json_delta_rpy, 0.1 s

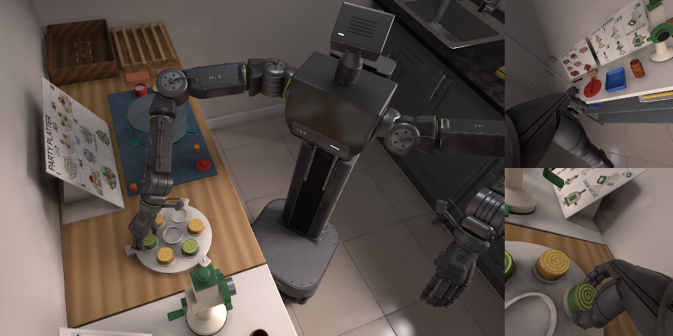R 606 -305 36, 0 0 -100, 100 4 0, 45, tips 12 9 104, 20 66 105, 5 67 106, -8 36 47, -18 35 43. L 418 401 311, 0 0 -100, -100 0 0, 81, tips 13 10 103, 18 -89 104, 3 -90 105, -11 -90 102, -24 -88 86. Base. Camera 919 171 1062, -56 -28 -78, -52 85 8

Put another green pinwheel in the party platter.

{"right": {"grip": 0.66, "thumb": {"thumb_x": 0.0, "thumb_y": -1.2, "thumb_z": 0.0}, "middle": {"middle_x": 0.0, "middle_y": 1.2, "middle_z": 0.0}}}
